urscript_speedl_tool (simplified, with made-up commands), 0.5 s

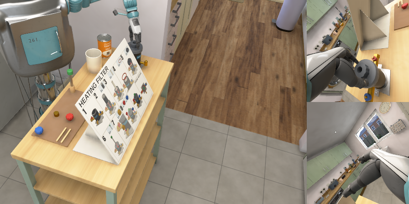R -671 600 938, 99 6 -11, -10 -14 -98, 96, tips 15 -12 123, 21 106 124, 4 106 125. L -29 960 1429, 0 100 1, -48 -1 88, 41, tips 15 -8 124, 15 -85 126, 6 -43 74. Base. Camera 1126, 6 70 71, 100 -8 0

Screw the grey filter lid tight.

right: speedl(in_tool([0.000, 0.000, 0.000, 0.00, 0.00, 0.00]), a=5)
right: rq_move(0)
right: set_thumb([0.000, 0.000, 0.000])
right: set_index([0.000, 0.000, 0.000])
right: set_middle([0.000, 0.000, 0.000])
left: speedl(in_tool([-0.004, 0.001, 0.000, 0.00, 0.01, -1.61]), a=5)
left: rq_move(158)
left: set_thumb([0.001, -0.011, 0.000])
left: set_index([0.000, 0.008, 0.000])
left: set_middle([0.000, 0.000, 0.000])
set_base([0.000, 0.000, 0.000])
